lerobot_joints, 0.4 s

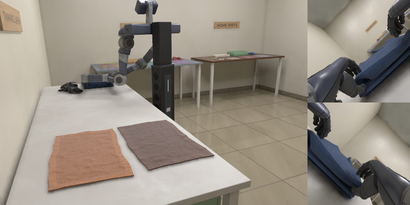R joints -48 47 -69 48 -29 -105 102, 423 178 861, 62 -25 -74, 75 -11 66, 36, tips 15 21 125, 21 73 125, 4 73 125, -13 73 121, -27 75 110. L joints 81 18 -41 76 90 -69 -94, 501 373 864, 63 -25 -74, -61 43 -66, 37, tips 15 -21 124, 21 -72 125, 4 -73 125, -12 -73 122, -28 -75 109. Torso joints 599. Base. Camera -1526 1370 1301, 72 -64 -28, -67 -74 -3
{"right_j1.pos": -47.6, "right_j2.pos": 46.6, "right_j3.pos": -68.6, "right_j4.pos": 48.2, "right_j5.pos": -28.9, "right_j6.pos": -105.2, "right_j7.pos": 102.5, "right_grip.pos": 38, "right_thumb_x.pos": 15.4, "right_thumb_y.pos": 21.3, "right_thumb_z.pos": 124.7, "right_index_x.pos": 20.7, "right_index_y.pos": 72.5, "right_index_z.pos": 125.3, "right_middle_x.pos": 4.3, "right_middle_y.pos": 72.6, "right_middle_z.pos": 125.2, "right_ring_x.pos": -12.7, "right_ring_y.pos": 73.3, "right_ring_z.pos": 121.3, "right_little_x.pos": -27.3, "right_little_y.pos": 75.0, "right_little_z.pos": 109.5, "left_j1.pos": 81.0, "left_j2.pos": 18.0, "left_j3.pos": -41.2, "left_j4.pos": 75.6, "left_j5.pos": 90.1, "left_j6.pos": -69.4, "left_j7.pos": -93.8, "left_grip.pos": 38, "left_thumb_x.pos": 15.0, "left_thumb_y.pos": -21.0, "left_thumb_z.pos": 124.2, "left_index_x.pos": 20.9, "left_index_y.pos": -72.3, "left_index_z.pos": 125.1, "left_middle_x.pos": 4.0, "left_middle_y.pos": -73.0, "left_middle_z.pos": 124.8, "left_ring_x.pos": -12.3, "left_ring_y.pos": -72.9, "left_ring_z.pos": 121.5, "left_little_x.pos": -27.8, "left_little_y.pos": -75.0, "left_little_z.pos": 109.3, "t1.pos": 599.3, "forward.pos": 0.0, "left.pos": 0.0, "turn_left.pos": 0.0}

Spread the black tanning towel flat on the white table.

{"right_j1.pos": -49.6, "right_j2.pos": 46.7, "right_j3.pos": -67.8, "right_j4.pos": 51.7, "right_j5.pos": -28.7, "right_j6.pos": -109.3, "right_j7.pos": 100.7, "right_grip.pos": 38, "right_thumb_x.pos": 15.2, "right_thumb_y.pos": 20.8, "right_thumb_z.pos": 124.8, "right_index_x.pos": 20.7, "right_index_y.pos": 72.7, "right_index_z.pos": 125.4, "right_middle_x.pos": 4.1, "right_middle_y.pos": 73.4, "right_middle_z.pos": 125.1, "right_ring_x.pos": -12.7, "right_ring_y.pos": 73.3, "right_ring_z.pos": 121.2, "right_little_x.pos": -27.3, "right_little_y.pos": 75.2, "right_little_z.pos": 109.5, "left_j1.pos": 85.7, "left_j2.pos": 15.7, "left_j3.pos": -40.0, "left_j4.pos": 80.7, "left_j5.pos": 86.7, "left_j6.pos": -75.0, "left_j7.pos": -90.4, "left_grip.pos": 38, "left_thumb_x.pos": 14.9, "left_thumb_y.pos": -20.4, "left_thumb_z.pos": 124.4, "left_index_x.pos": 20.9, "left_index_y.pos": -72.4, "left_index_z.pos": 125.2, "left_middle_x.pos": 4.1, "left_middle_y.pos": -73.8, "left_middle_z.pos": 125.1, "left_ring_x.pos": -12.9, "left_ring_y.pos": -73.3, "left_ring_z.pos": 121.5, "left_little_x.pos": -28.0, "left_little_y.pos": -74.5, "left_little_z.pos": 109.2, "t1.pos": 599.4, "forward.pos": -0.1, "left.pos": 0.0, "turn_left.pos": 0.0}
